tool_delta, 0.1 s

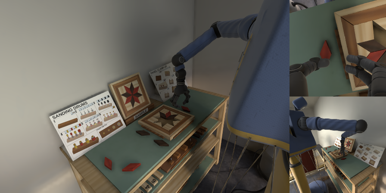R 214 698 1153, 0 100 0, -88 0 -47, 42, tips 0 -33 159, 15 32 161, -15 32 161. Camera 773, -5 46 89, 99 10 0

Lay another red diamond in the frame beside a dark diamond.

R503463507500500498500t500500500i500500500m500500500
